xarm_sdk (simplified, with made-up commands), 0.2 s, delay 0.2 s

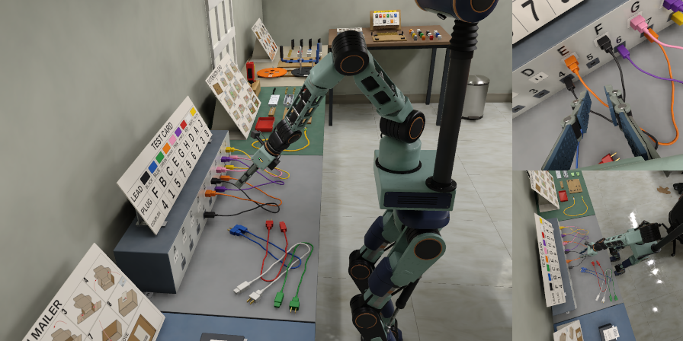R 569 8 153, 64 -13 -76, -27 -96 -7, 27. Base. Camera 260 1380 968, 16 -86 -48, -99 -15 -7
arm.set_servo_cartesian([569.3, 8.1, 153.4, -174.8, -40.2, -19.3])
arm.set_gripper_position(167)
base.move(0.0, 0.0, 0.0)

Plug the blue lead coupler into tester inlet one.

arm.set_servo_cartesian([542.1, 104.6, 116.4, -178.0, -29.7, -29.4])
base.move(0.2, -0.1, 0.0)
